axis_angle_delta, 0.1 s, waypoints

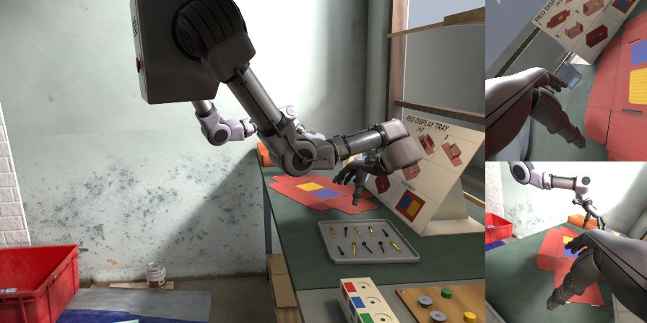R 480 -27 71, -34 30 -89, 12 95 27, 96, tips 15 -12 123, 26 105 124, 5 106 125, -16 106 122, -40 102 103. L 607 339 70, 27 -5 -96, -74 62 -24, 96, tips 15 12 123, 26 -105 124, 5 -106 125, -16 -106 122, -40 -102 103. Base. Camera -144 -938 450, 30 92 -25, 95 -32 -5

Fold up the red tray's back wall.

right position: 0.0 0.0 0.1; rotation: 0.29 -0.11 -0.95 0.8
left position: 5.0 -7.3 0.1; rotation: 0.03 -0.03 -1.00 1.4
base: -1.6 0.2 5.9
